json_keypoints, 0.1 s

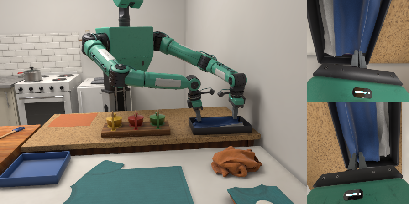R 636 91 53, -1 25 -97, 81 -57 -15, 8. L 745 255 54, -12 10 -99, -81 57 16, 2. Base. Camera 1605 -915 503, -78 57 -25, 59 80 -3
{"right": {"points": [637.1, 61.6, 169.2, 625.0, 99.1, 54.9, 647.5, 83.2, 50.7]}, "left": {"points": [759.3, 242.2, 172.6, 736.4, 261.0, 55.8, 754.2, 248.5, 52.4]}, "base": [0.0, 0.0, 0.000]}

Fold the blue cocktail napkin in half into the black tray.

{"right": {"points": [632.9, 65.5, 166.7, 617.3, 105.1, 53.7, 638.0, 90.6, 48.8]}, "left": {"points": [755.8, 245.1, 170.0, 728.5, 266.7, 54.6, 746.3, 254.2, 50.2]}}
